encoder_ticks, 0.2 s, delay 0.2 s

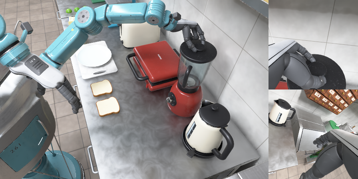R joints 161 -2 -83 64 -73 105 -111, 407 49 457, 0 0 -100, 100 0 0, 96, tips 15 -12 123, 21 106 124, 4 106 125. L joints -20 134 32 56 101 -50 86, 676 548 381, 67 -22 -71, -34 -94 -3, 28, tips 18 -17 124, 16 -76 125, 6 -45 63. Torso joints 210. Camera 732 -179 882, -28 60 -75, 91 42 0
3876,2030,1108,2771,1212,3243,782,96,15,-12,123,21,106,124,4,106,125,1821,3573,2408,2686,3201,1476,3026,28,18,-17,124,16,-76,125,6,-45,63,210

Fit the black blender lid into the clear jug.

3875,2031,1108,2773,1212,3243,782,96,15,-12,123,21,106,124,4,106,125,1817,3578,2414,2672,3209,1469,3015,13,17,-37,120,18,-55,121,6,-45,63,210
